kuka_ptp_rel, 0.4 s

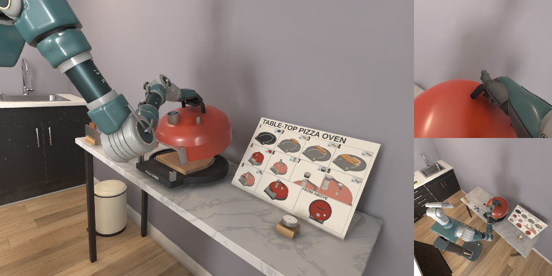R joints 19 26 -18 104 -13 -52 46, 660 -221 1123, 58 -9 -81, 79 -20 58, 0, tips 56 99 78, 22 51 81, 5 53 82, -12 49 79, -29 47 76. Torso joints 905. Base. Camera -251 -688 1284, 89 37 -26, 40 -91 9

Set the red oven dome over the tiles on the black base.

PTP_REL {A1 -1.51, A2 -0.78, A3 -0.57, A4 -2.80, A5 -2.39, A6 4.04, A7 1.52}
